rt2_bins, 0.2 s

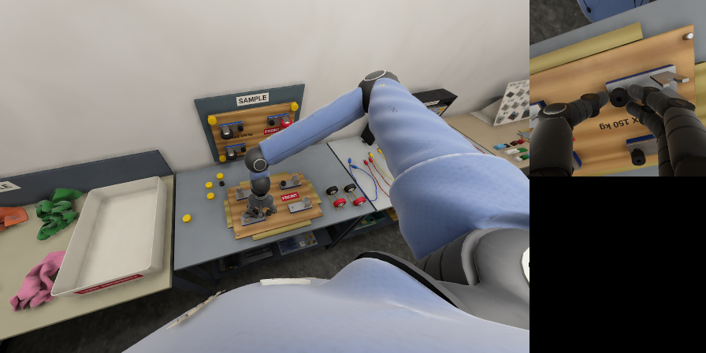R 508 -87 65, 1 0 -100, 29 96 0, 28, tips 0 -26 176, 15 25 178, -15 25 178. Camera 130 -22 858, 60 -13 -79, -22 -98 0

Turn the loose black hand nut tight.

0 129 128 129 127 129 202 207 128 127 128 128 128 128 128 128 128
